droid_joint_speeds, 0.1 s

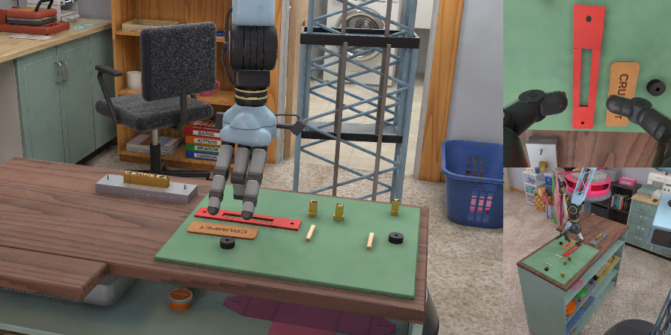R joints 30 75 11 91 -36 16 17, 673 -243 867, 2 0 -100, 99 -16 2, 43, tips 0 -35 158, 30 123 158, 0 32 160, -30 125 157. Torso joints 840. Camera 1851 -148 1359, -93 -7 -35, -9 100 3

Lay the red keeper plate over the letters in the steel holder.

[-0.03, 0.07, -0.02, -0.06, 0.01, -0.01, 0.01, 0.72, 0.000, 0.000, 0.000, 0.000, 0.000, 0.000, 0.000, 0.000, 0.000, 0.000, 0.000, 0.000, 0.000]
